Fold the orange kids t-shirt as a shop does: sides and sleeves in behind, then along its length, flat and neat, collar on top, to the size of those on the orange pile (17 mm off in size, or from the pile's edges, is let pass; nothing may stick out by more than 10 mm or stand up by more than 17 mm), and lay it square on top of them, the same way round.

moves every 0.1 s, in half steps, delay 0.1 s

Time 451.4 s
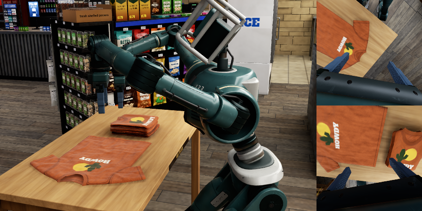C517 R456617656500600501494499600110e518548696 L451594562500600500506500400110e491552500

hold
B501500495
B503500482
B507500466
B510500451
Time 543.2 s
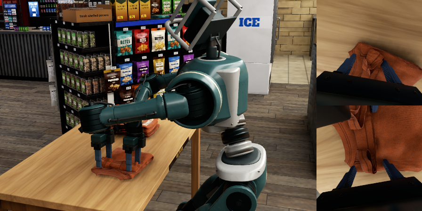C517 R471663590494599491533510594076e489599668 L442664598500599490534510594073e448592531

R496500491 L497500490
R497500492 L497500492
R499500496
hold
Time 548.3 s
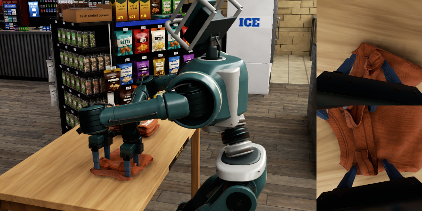C517 R470666588498600506533495594075e486599657 L440664594500599489536510593073e448592528

L491500484500506500500
L490500483500506500500
L490500483499506498500
L491500482499506498500
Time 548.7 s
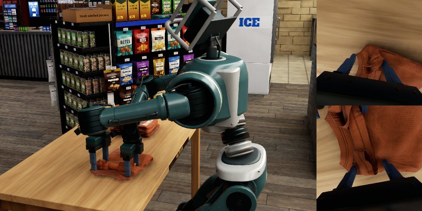C517 R470666588498600506533495594075e486599657 L439664590500599489541510591073e448591525

L490500480
L488500481500504500500
L488500481
L490500480500502500500
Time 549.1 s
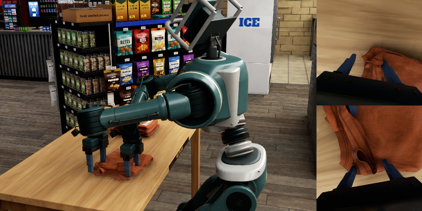C517 R470666588498600506533495594075e486599657 L436664586500599489544510589073e449591521

L490500480500502500500
L490500483
L491500484500502500500
L492500486
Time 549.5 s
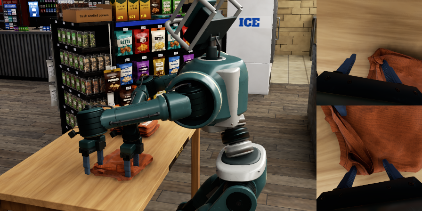C517 R470666588498600506533495594075e486599657 L434664582500599489545510589073e449591518

L492500486
L493500488
L496500491
hold
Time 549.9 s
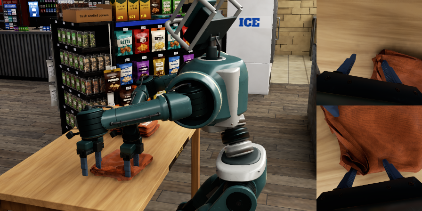C517 R470666588498600506533495594075e486599657 L433664579500599489545510589073e450590515

hold
hold
hold
hold
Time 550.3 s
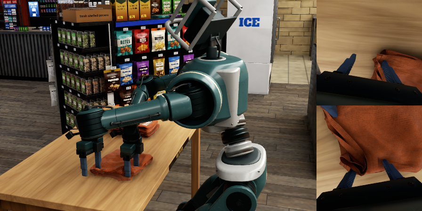C517 R470666588498600506533495594075e486599657 L433664579500599489545510589073e450590515

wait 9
L500502500
L499508498
L499514498
L500514500
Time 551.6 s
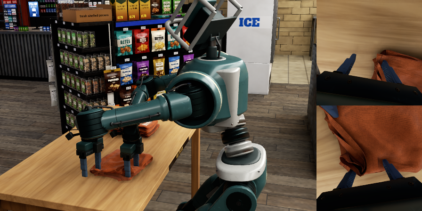C517 R470666588498600506533495594075e486599657 L432665579500599489545510589073e450591515

L500512500
L499510498
hold
R498506501
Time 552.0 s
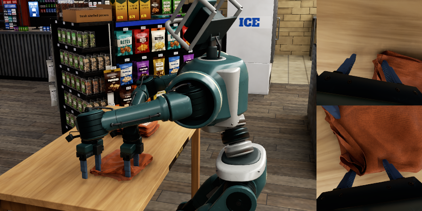C517 R470666588498600506533495594075e486599657 L432667579500599489545509589073e450592515

L500508497
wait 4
R500500500497502500500
R500494500494502502500
R500490500491500502500
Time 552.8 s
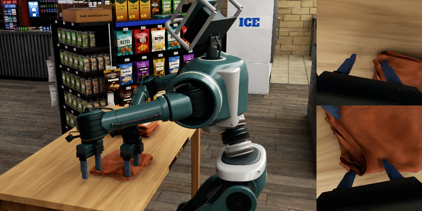C517 R470666588498600506534495594075e486599657 L433667579500599490545509589073e450592514

R500488500490500503500
R499488498490502503500
R499486498490504503500
R498488497490504503500
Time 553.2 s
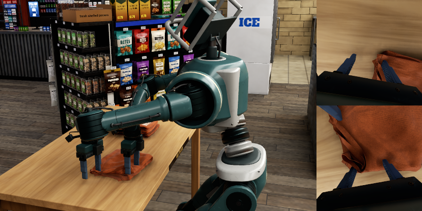C517 R470664588496600499535502594074e487599661 L433667579500599490545509589073e450592514

R496490495490504503500
R494490489488504504500
R492490486489506506500
R490494483491506504500
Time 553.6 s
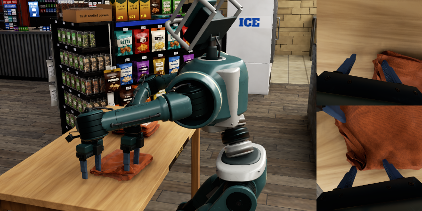C517 R469661587493599491537511592074e488599665 L433667579500599490545509589073e450592514

R490498480491506504500
R490500477492504503500
R489500476494504502500
R488502477494504502500
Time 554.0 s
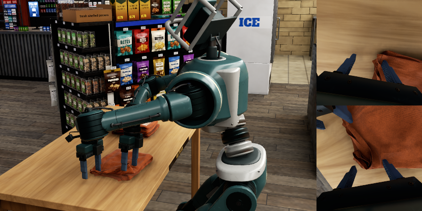C517 R467660582489598485540519590074e488600664 L433667579500599490545509589073e450592514

R488502477495502504500
R488502477495500504500
R488502477497500502500e495498484 L500506497
R488502477497502502500e494496482
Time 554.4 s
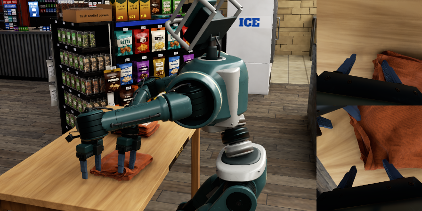C517 R465661577487597481542523588074e487602661 L432667579500599490545509589073e450592514

R488500477
R489500478498502501500
R490502480497500502500
R491502482
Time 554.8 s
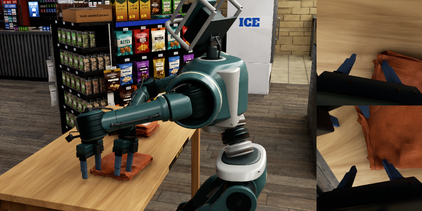C517 R462661572485597480542525587074e486602656 L433667579500599490545509589073e450592514

R491502482
R492502483498502501500
R494502485
R493502488
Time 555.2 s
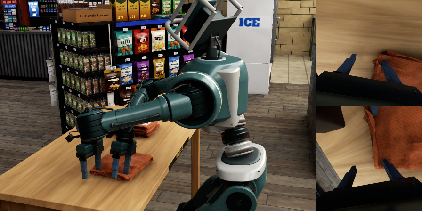C517 R460661568484596478542527587074e486602653 L432667579500599490545509589073e450592514

R492502489
hold
R499500498
hold
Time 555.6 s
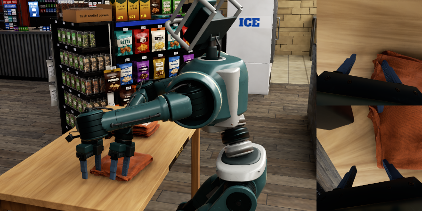C517 R459661566484596478543527586074e485603650 L433667579500599490545509589073e450592514

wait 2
R500492500 L499498498
R501484502502498499500 L500488500
R502480503 L500480500
R504478505502500499500 L501476502500502500500
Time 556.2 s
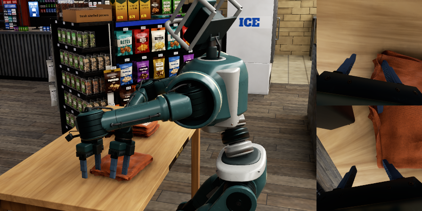C517 R459660566484596479542526587074e485602650 L432665579500599489545509589073e450591514

R504478509 L504474505
R508482514504500499496 L504474509500500500497
R514486525506502498500 L509474518
R518486534505502496491 L514476529500502500492
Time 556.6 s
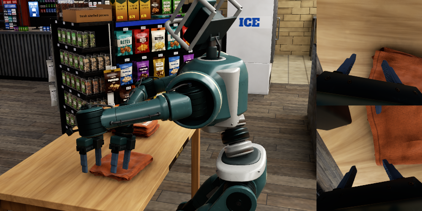C517 R460655568485597480542524587074e485599652 L433660580500599489546509588073e450589514

R520488543504502495500e504486535 L519478538
R522492546504502495495 L522482546500502500495
R524496545502502496500 L523490548
R524500545502502496500 L522498546499502498500
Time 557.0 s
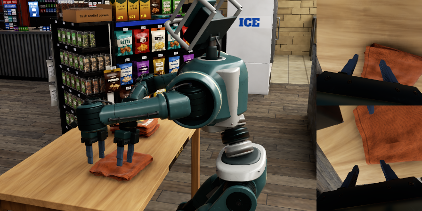C517 R465652577488598484544520587060e486597659 L437655588500599490547509588060e448587521

R522502546505502496500 L524502545
R525502546505502496500 L526502548498502501500
R525500546502502496500 L527500550
R526500548502500496500 L526500548498500501500
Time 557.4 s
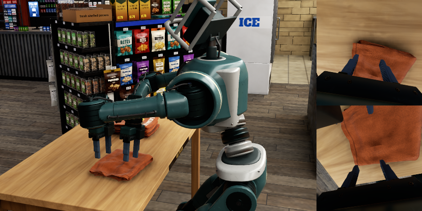C517 R470652587490598486546517587060e489597668 L442655598500599489548510587060e448588531

R525502546502500496500e519492541 L526502548497500500500
R524502545 L525502546
R521500544502502499500 L525500544498502501500
R521502542 L524500542
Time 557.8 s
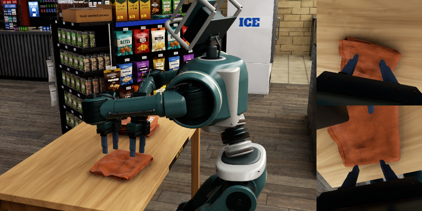C517 R476652597492599487547516587060e493596678 L448655609500599487548512587060e449589542

R519504538502500499500 L520504540498500501500
R518508534 L519508536
R516512531 L518510531
R514514529 L514512529498500501500
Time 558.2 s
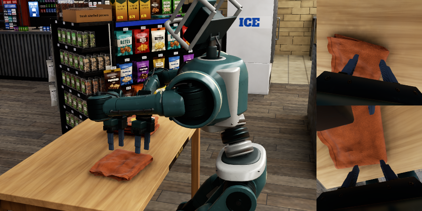C517 R480653606492599488548515587060e498596686 L453656618499599486549513586060e451589552

R514512525 L512514526
R513512520 L511514522
R508510517 L510510517
R505508514 L507508512500500500500
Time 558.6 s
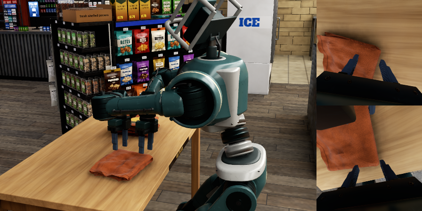C517 R483656612492599488548514587060e503597691 L456659624499599485549514586060e453591558

L503506508
R501502502
hold
hold
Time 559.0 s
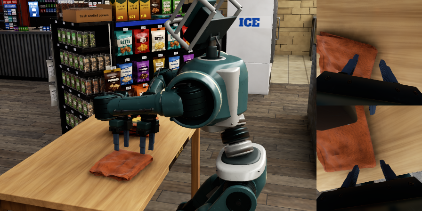C517 R484657613492599488547514587060e505597693 L457660626499599484549514586060e454592560

R500504500500500500495 L500502500500500500495
R500510500 L500508500
R500514500 L501512502
R500518500 L500514503
R500520500 L498516501502500499500
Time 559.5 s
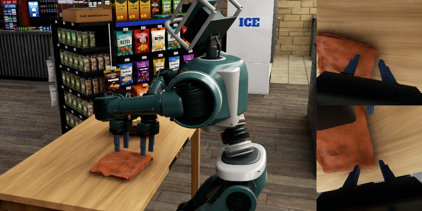C517 R484659613492599488548514587055e505599693 L457661626499599484549514586055e454593561

R501520502 L500516500
R501518502499500498500 L500516500
R500518500e500502500 L501516502
R500516500 L501514502
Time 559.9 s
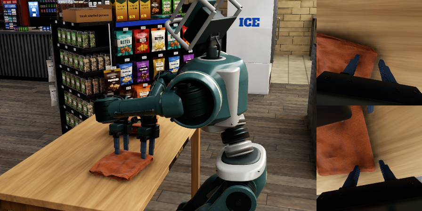C517 R484663614493599488547514587055e506601693 L457664626499599485549513586055e455595561

R500510500500500500495 L500510500500500500495
R500506500
R499502498 L499500498
hold
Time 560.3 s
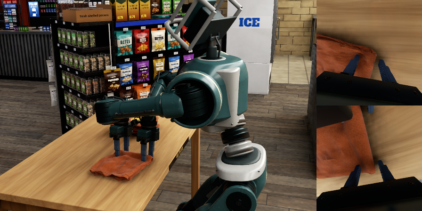C517 R484666614493599487548514587050e506601693 L457667626499599485549513586055e455596561

hold
R500500500500500500495
L500500500500500500495
hold
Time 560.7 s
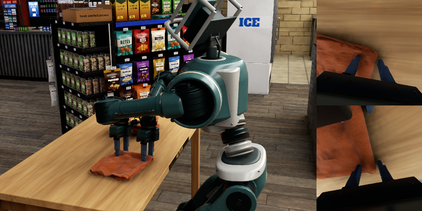C517 R484666613493599487548514587046e505601692 L457667626499599485549514586050e455596561

hold
R500500500500500500495 L500500500502500499495
hold
R501498502500500500493 L501500502500500500492
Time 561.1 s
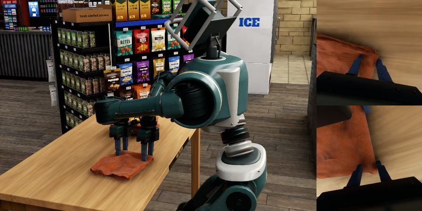C517 R484666613493599487548514587040e505601692 L457667626499599485549513586040e455596561

R501498504 L501500504
R501500504500500500496 L501500504500500500497
R502500503 L502500503
R504500505 L504500505
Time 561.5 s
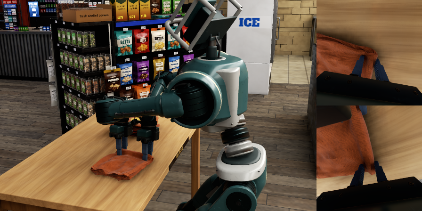C517 R484666614493599487548515587029e506601693 L457667626499599485549513586029e455596561

hold
hold
hold
hold
hold
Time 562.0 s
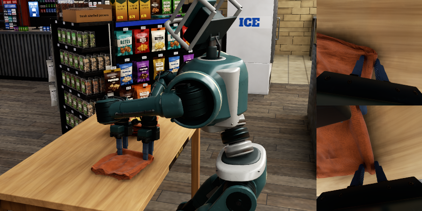C517 R484666615493599487548515587029e506601694 L458667627499599485549513586029e455596562

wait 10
R501500502500500500496 L501500502500500500496
R502500503500500500490 L502500503500500500490
R501500504 L504500505
R501500504500500500493 L501500504500500500492
R502500503 L501500504
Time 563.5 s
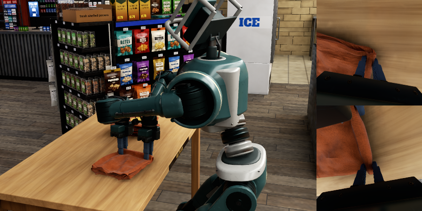C517 R485666615493599487548515587015e507601694 L458666628499599485549513586015e456596562

R504500505500500500493 L504500505500500500494
R502500506500500500493 L504500505500500500494
hold
R502502503 L500500503
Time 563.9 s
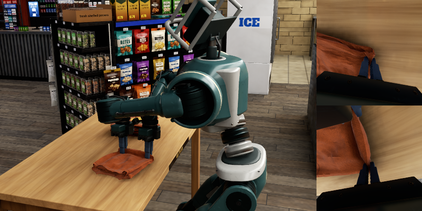C517 R485665616493599487548515587007e508601695 L458666628499599485549513586007e456596563

hold
hold
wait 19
R502498499503500500500 L500496500501500504500
R502492499502500503500 L500492500
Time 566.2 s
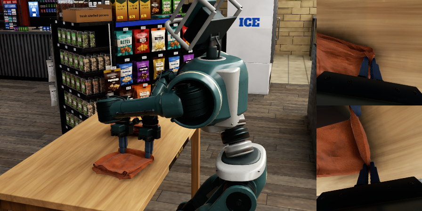C517 R485665616493599487548515587007e508601695 L458666629500599485549513586007e456596564

R499486498 L499486498500500503500
R499482498 L500482500497500502500
R500478497498500501500 L500478500497500502500
R500474497497500502500 L500474497497500502500
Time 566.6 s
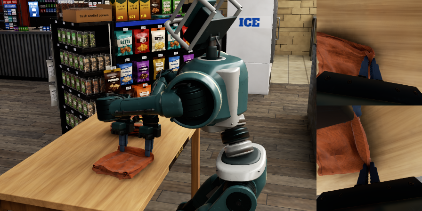C517 R485662616491599488547515587007e507599695 L458663629497599485548515586007e456594564

R499470498497500502500 L498470497497500502500
R497466500496500501500 L499466498
R499462498 L500462497496500501500
R498460497498500501500 L498460497
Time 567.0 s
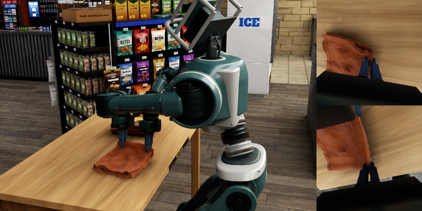C517 R485656616490598485547518586007e508597697 L458657628495598483548517586007e455590564

R498458497498500501500 L498458497
R498456497498500501500e495472504 L496454495498500501500
R496452495498500501500e493468500 L498452497
R496450495 L499450496498500501500
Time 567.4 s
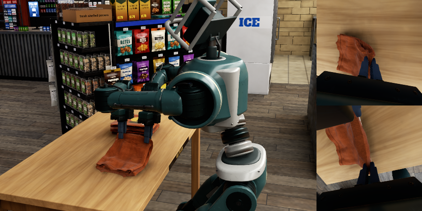C517 R485646615489598484547519586007e507592697 L458647627495598481548519586007e454585563

R496448495 L496448495
R496448495 L495448494
R494448495502500499500 L495446494502500499500
R491446494503500498500 L494444495503500498500
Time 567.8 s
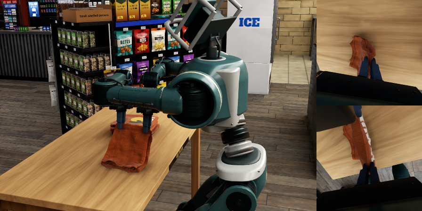C517 R484636614488598484547520586007e505585696 L457637627494598481548520586007e454579562

R491444494506500498500 L492444496505500496500e498460487
R491446494508500497500 L491444494505500496500e498450481
R489448496509500496500 L490446493508500497500e497458480
R486448495509500496500 L491448494509500496500
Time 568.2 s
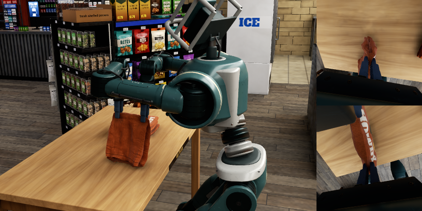C517 R482622613490599487547516587007e501577693 L455623625496599484548516586007e453570559

R486450495509502496500 L489450496509500496500
R488454497508502497500 L488452497508500497500
R489458498508500497500 L489458498506498498500
R487460500506498498500 L487462500506498498500
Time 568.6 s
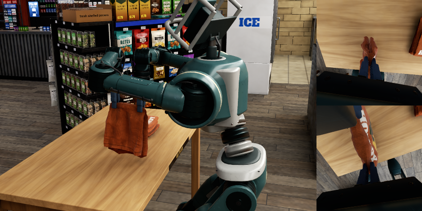C517 R480611612494600494548508587007e498569687 L453612624499600491549508587007e452565555

R485466504504494499500 L485464496505494496500
R485470506504490499500 L482466496505490496500
R486472508504488499500 L482472496504488499500
R486474508504486499500 L482476496504486499500
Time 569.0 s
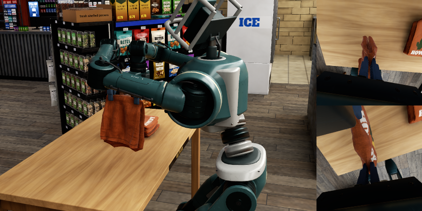C517 R477603612495600498545504589007e497565685 L449604624502600495545504589007e452562553

R487478510504486499500e504478495 L482478496503486498500
R489482508504488499500e506474498 L485480496502486499500e505480494
R489486508502490499500e507478500 L488484497503488500500e505476494
R490488507502490499500e507480500 L489488498503490500500e504482495
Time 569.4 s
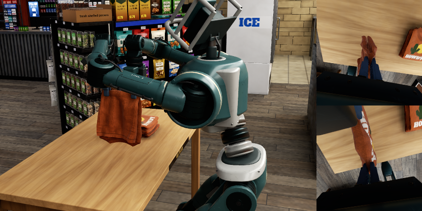C517 R474598614496600500535501594007e497561684 L446599623503600498535501594007e453559551

R492490506503492500500 L490492497e502490496
R495492504 L493492498500496500500
R497496502500498500500 L497496500500496500500
hold
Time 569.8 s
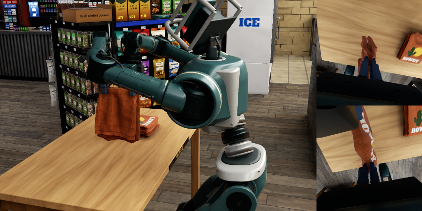C517 R472596615497600502530500595007e498558684 L443596622503600499530500595007e453556550

L500500500
hold
hold
hold
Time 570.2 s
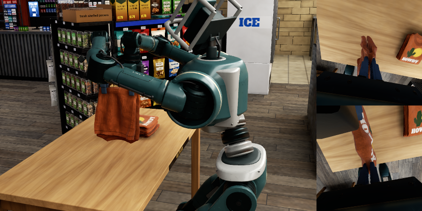C517 R472595616497600501530500596007e498558684 L443596622503600499529500596007e453556550

hold
hold
hold
hold
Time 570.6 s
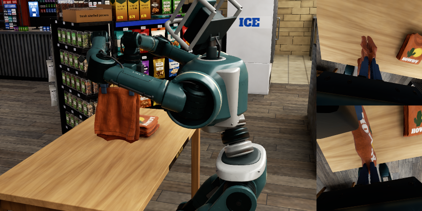C517 R472595616497600501530500596007e498558684 L443596622503600499529500596007e453556550

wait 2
B500499500
B499497501
B499494501
B499490501
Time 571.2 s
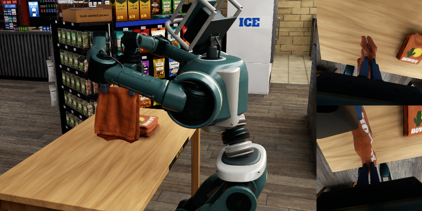C517 R472595616497600501529500596007e499558684 L444596623503600499529500596007e454556550

R500500500 B498487502
B497484502
B497481502
B497478503
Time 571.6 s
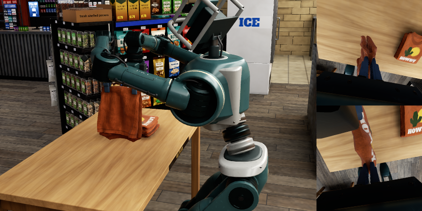C517 R475595621497600501529500596007e500558689 L446596628503600500528500596007e456556555

B497476503
B496474503
B496472504
B496469504
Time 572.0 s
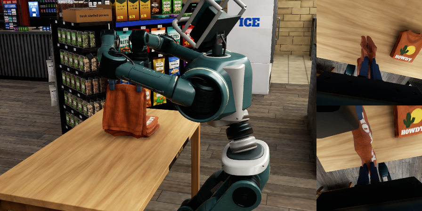C517 R479595631497600501528500596007e504558698 L451596637503600500527500596007e461556564

B496467504
B495466505
B495465505
B495463505
